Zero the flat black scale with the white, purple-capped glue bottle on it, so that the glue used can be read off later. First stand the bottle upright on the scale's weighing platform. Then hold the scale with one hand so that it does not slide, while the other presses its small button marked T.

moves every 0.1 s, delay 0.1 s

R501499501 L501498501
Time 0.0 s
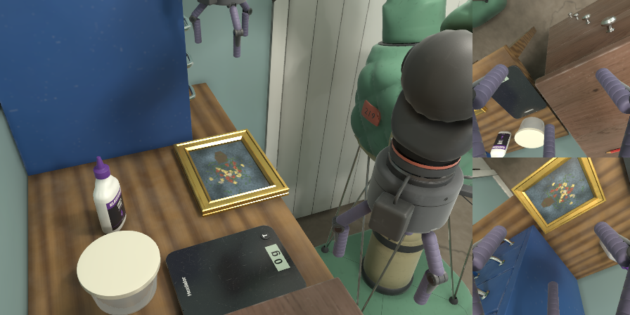C538 R493591452500600500536500407102e550498511 L544604329500600500536500407102e608506376

R494502496499497502500
R484506487499493506500
R472512476498488510500
R463517467497485513463
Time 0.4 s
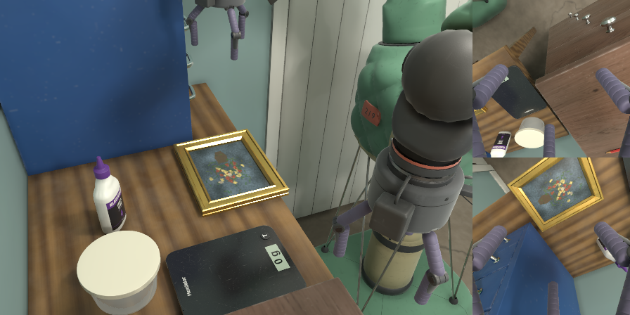C538 R491592449497600499540501408102e549499510 L544604329500600500536500407102e608506376

R458519463496483515500
R455520461496482516500
R455519460496481517500
R455520460496481517500
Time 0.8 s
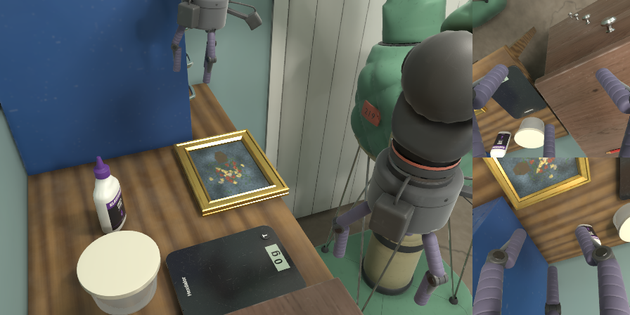C538 R477599437483598494555505417065e544505502 L544604329500600500536500407102e608506376

R455520460496481517500
R455520460496481517500
R454521460495481517500
R454521460495481517500
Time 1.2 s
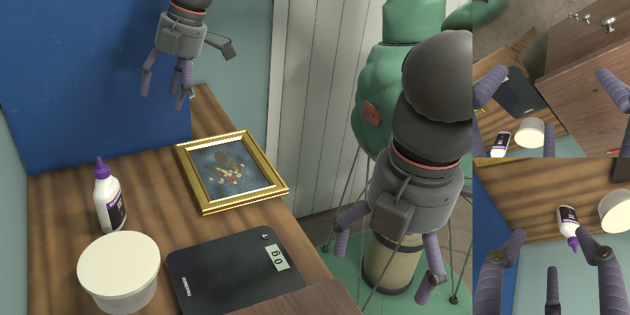C538 R463606424468594485570513430065e539513494 L544604329500600500536500407102e608506376

R456522462496481516500
R457522464496481516500
R462521468496483515500
R468518473496486513500
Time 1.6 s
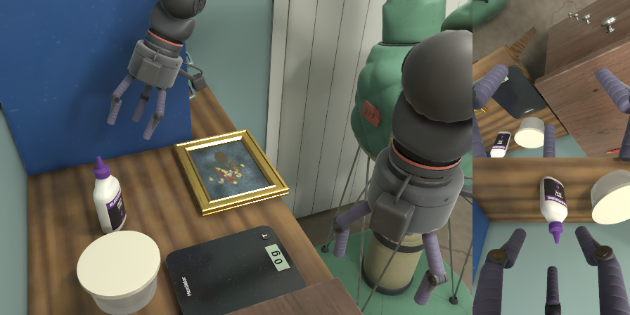C538 R449613411457586473580523445065e533525487 L544604329500600500536500407102e609506376

R478513482497490509500
R487506491 L501498502
hold
hold
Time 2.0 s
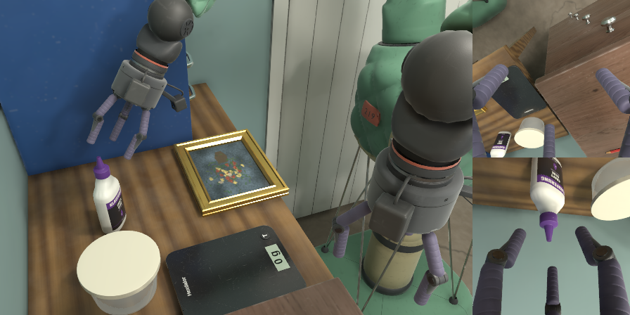C538 R442618405453581466583529453065e529534483 L544604329500600500536500407102e609506377

R501499501500500501500
R501499501
hold
hold
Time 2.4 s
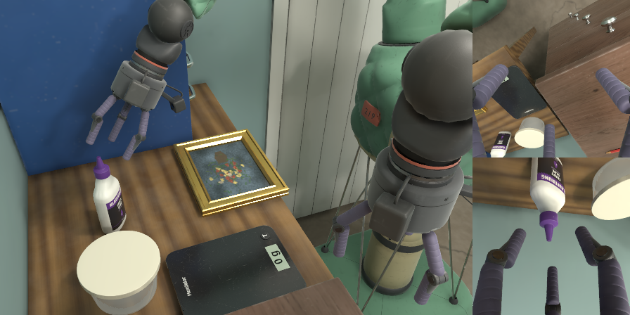C538 R442618405452581466583529453065e529534483 L544604329500600500536500407102e609506377

R495507498
R489516495
R485525492
R483526492
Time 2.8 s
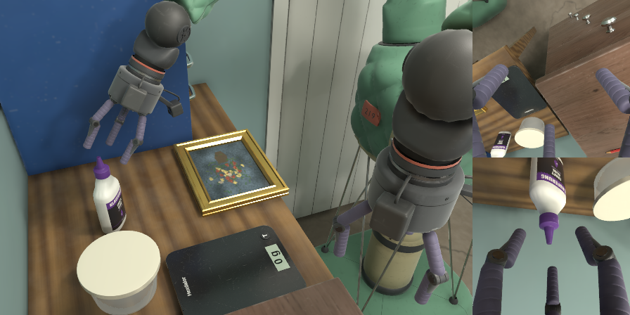C538 R440621404452581466583529453065e528536482 L545604329500600500536500407102e609506377

R485522493
R489517495499500501464
R493510497
R497505499
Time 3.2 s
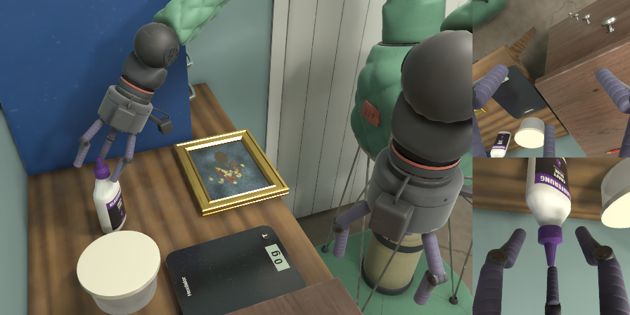C538 R435628401452581466583529453065e525547478 L544604329500600500536500407102e609506377

R499501500500500500500
hold
hold
hold
